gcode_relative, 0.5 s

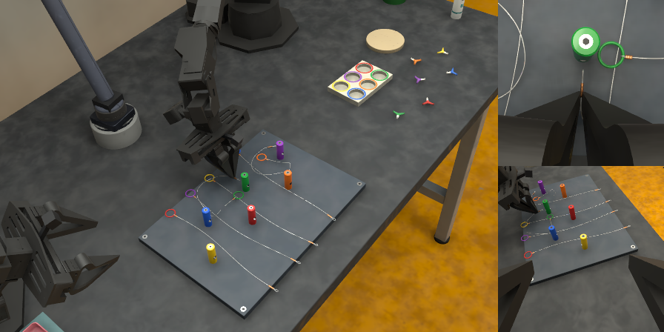R 306 -329 193, 30 76 -58, 91 -40 -6, 66. L 293 -9 22, 26 -5 -96, -16 -99 0, 1. Camera 759 -598 819, -40 56 -72, 85 52 -7

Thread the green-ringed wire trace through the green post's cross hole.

T2 G91 G1 X0.0 Y0.2 Z-0.3 A0.0 B0.0 C0.0 S0.0
